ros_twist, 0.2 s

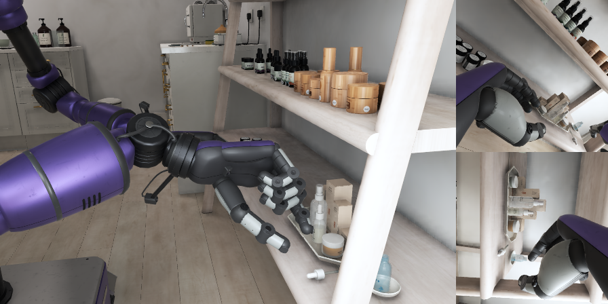R 795 -359 120, 48 -66 -58, 85 51 12, 24, tips 26 47 218, 27 118 219, 11 76 130, -17 70 115, -37 68 104. L 716 64 126, 30 -93 -22, -95 -31 3, 42, tips 27 -47 218, 41 -116 219, 11 -116 219, -17 -70 116, -37 -69 104. Camera 566 -1000 487, 16 94 -29, 98 -17 -3

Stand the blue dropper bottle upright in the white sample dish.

right_twist: {linear: {x: -0.120, y: 0.001, z: 0.049}, angular: {x: 0.00, y: 0.00, z: 0.00}}
right_gripper: {position: 0.024}
right_thumb: {thumb_x: 0.000, thumb_y: 0.000, thumb_z: 0.000}
right_index: {index_x: 0.000, index_y: 0.000, index_z: 0.000}
right_middle: {middle_x: 0.000, middle_y: 0.000, middle_z: 0.000}
right_ring: {ring_x: 0.000, ring_y: 0.000, ring_z: 0.000}
right_little: {little_x: 0.000, little_y: 0.000, little_z: 0.000}
left_twist: {linear: {x: 0.000, y: 0.000, z: 0.000}, angular: {x: 0.00, y: 0.00, z: 0.00}}
left_gripper: {position: 0.042}
left_thumb: {thumb_x: 0.000, thumb_y: 0.000, thumb_z: 0.000}
left_index: {index_x: 0.000, index_y: 0.000, index_z: 0.000}
left_middle: {middle_x: 0.000, middle_y: 0.000, middle_z: 0.000}
left_ring: {ring_x: 0.000, ring_y: 0.000, ring_z: 0.000}
left_little: {little_x: 0.000, little_y: 0.000, little_z: 0.000}
